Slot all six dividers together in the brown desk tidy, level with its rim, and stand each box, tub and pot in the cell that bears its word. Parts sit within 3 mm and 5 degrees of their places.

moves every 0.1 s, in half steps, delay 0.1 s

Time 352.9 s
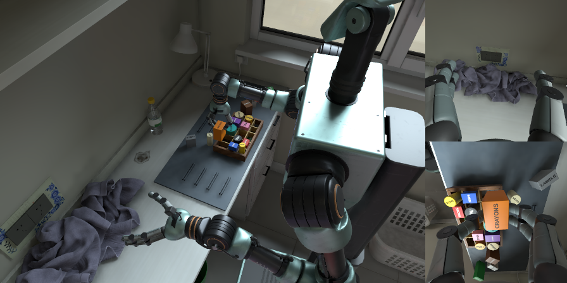C548 R510761509499600501409499542035t500474645i512526646m488526647e586708483 L450704362407519531532500595126t500575645i512426647m488426647e576711314

R601498549500502500500
R579504538
R556510526
R527508511
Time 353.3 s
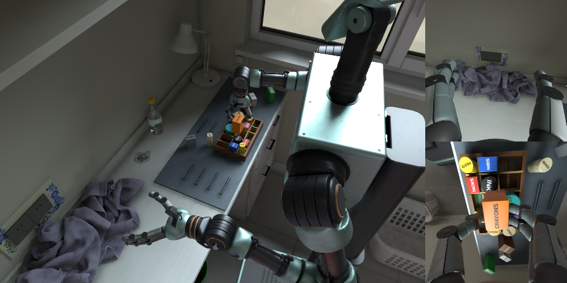C548 R530762519499600501410499543035t500474645i512526646m488526647e607693498 L450703362407519531532500595126t500575645i512426647m488426647e576711314

hold
hold
hold
hold
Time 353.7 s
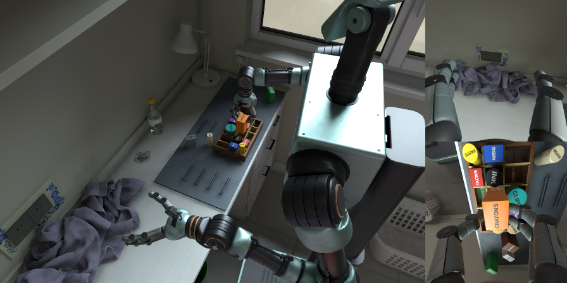C548 R534763520499600501410499543035t500474645i512526646m488526647e610690500 L450704362407519531532500595126t500575645i512426647m488426647e576711314

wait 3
R500496497
R500496494
hold
hold
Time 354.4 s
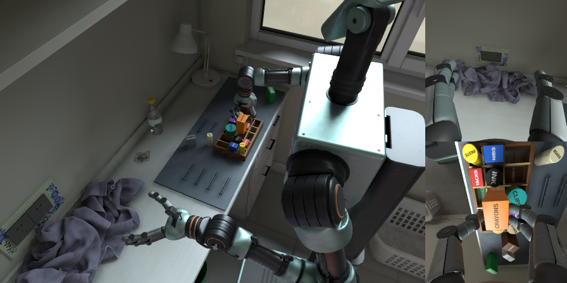C548 R534763520499600501410499543035t500474645i512526646m488526647e610690500 L450704362407519531532500595126t500575645i512426647m488426647e576711314

hold
R502510499
R503522500500502500500
R502534499
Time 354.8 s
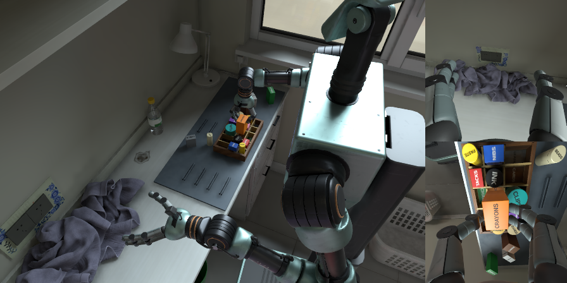C548 R534765520499600501410499543035t500474645i512526646m488526647e610691500 L450704362407519531532500595126t500575645i512426647m488426647e576711314

R502536499500500500500
R500532497
R502524499
R502528499
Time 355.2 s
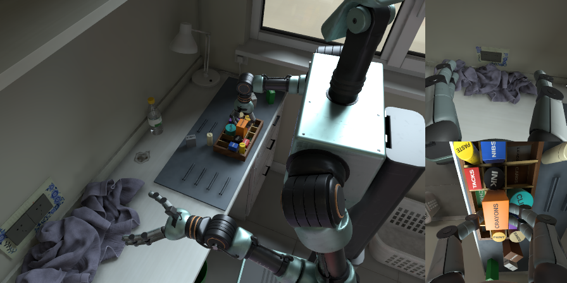C548 R534772520500600500410499544035t500474645i512526646m488526647e608696495 L450704362407519531532500595126t500575645i512426647m488426647e576711314

R502536499
R500534497
R499522498
R500510497
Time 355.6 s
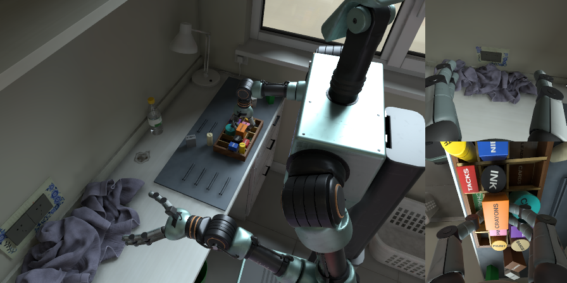C548 R534779520500600500410499544035t500474645i512526646m488526647e605700491 L450704362407519531532500595126t500575645i512426647m488426647e576711314

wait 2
R502500499
Rt500508498i500494499m500493499
Rt500503500i500498500m500498500
R502498499t500499500i500501500m500501500
Rt500498500i500502500m500502500
R502498499t500497500i500503500m500503500
